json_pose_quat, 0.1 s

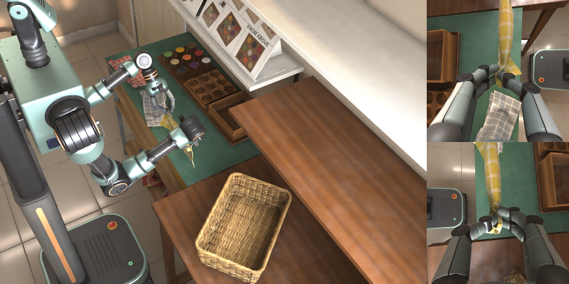R 482 -96 158, 17 47 -87, 98 1 20, 0, tips 0 -5 141, 12 7 144, -12 8 144. L 485 95 159, 18 -50 -85, -98 -1 -20, 0, tips 0 6 146, 12 -5 147, -12 -5 147. Base. Camera -31 -1118 1484, 34 56 -76, 87 -49 3
{"right": {"position": [0.482, -0.096, 0.158], "rotation": [0.104, -0.662, -0.703, -0.237], "gripper": 0.000, "thumb": [0.000, -0.005, 0.141], "index": [0.012, 0.007, 0.144], "middle": [-0.012, 0.008, 0.144]}, "left": {"position": [0.485, 0.095, 0.159], "rotation": [0.113, 0.665, -0.694, 0.250], "gripper": 0.000, "thumb": [0.000, 0.006, 0.146], "index": [0.012, -0.005, 0.147], "middle": [-0.012, -0.005, 0.147]}, "base": [0.000, 0.000, 0.000]}

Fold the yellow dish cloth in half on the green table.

{"right": {"position": [0.475, -0.097, 0.169], "rotation": [0.100, -0.660, -0.704, -0.242], "thumb": [0.000, 0.015, 0.129], "index": [0.012, -0.012, 0.135], "middle": [-0.012, -0.011, 0.135]}, "left": {"position": [0.476, 0.095, 0.169], "rotation": [0.109, 0.664, -0.696, 0.253], "thumb": [0.000, -0.010, 0.138], "index": [0.012, 0.008, 0.141], "middle": [-0.012, 0.009, 0.141]}, "base": [0.000, 0.000, 0.001]}
